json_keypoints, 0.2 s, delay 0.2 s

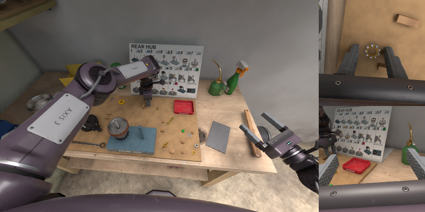R 414 -334 214, 86 51 0, 51 -86 0, 110. L 644 111 26, 0 0 -100, -98 -17 0, 41. Base. Camera 132 3 623, 63 5 -78, 8 -100 0
{"right": {"points": [311.1, -395.0, 213.9, 381.3, -278.0, 214.3, 447.4, -389.9, 214.0]}, "left": {"points": [644.5, 110.4, 146.2, 614.6, 105.7, 26.2, 674.3, 116.3, 26.2]}, "base": [0.0, 0.0, 0.000]}

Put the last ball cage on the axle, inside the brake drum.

{"right": {"points": [311.1, -394.9, 213.8, 381.4, -277.9, 214.3, 447.5, -389.8, 214.0]}, "left": {"points": [643.7, 110.8, 146.3, 621.3, 107.4, 26.3, 666.1, 115.3, 26.3]}, "base": [0.2, -0.1, 0.000]}
